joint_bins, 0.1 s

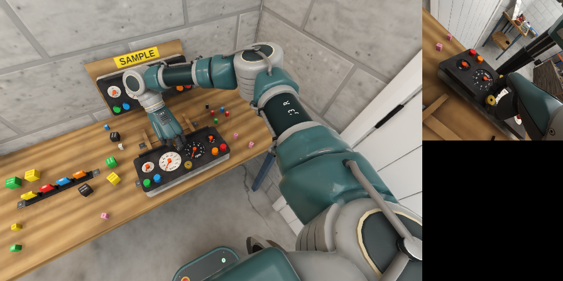R joints 85 21 -103 72 113 -104 -142, 494 -79 69, 0 0 -100, -97 -23 0, 17, tips 14 31 124, 24 62 125, 7 63 125, -10 43 56, -22 42 51. Torso joints 732. Base. Camera 119 -33 592, 51 -24 -82, -43 -90 0

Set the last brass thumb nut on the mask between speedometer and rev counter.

125 139 134 132 137 143 161 6 128 128 128 128 128 128 128 128 128 128 128 128 128 128 128 128 128 128 128
